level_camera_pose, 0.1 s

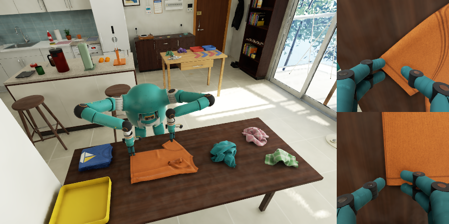R -299 924 837, -1 100 0, 20 0 -98, 24, tips 0 -21 145, 12 20 147, -12 20 147. L -15 922 957, 0 100 0, -7 1 -100, 24, tips 0 21 145, 12 -20 147, -12 -20 146. Base. Camera 959, -3 58 82, 100 5 0
R425731459499600500520500402024t500500500i500500500m500500500 L496730489500600500493501400024t500500500i500500500m500500500 B500500500

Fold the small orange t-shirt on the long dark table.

R425732459499600500520500402024t500501500i500499500m500499500 L496731489500600500493501400024i500501500m500501500
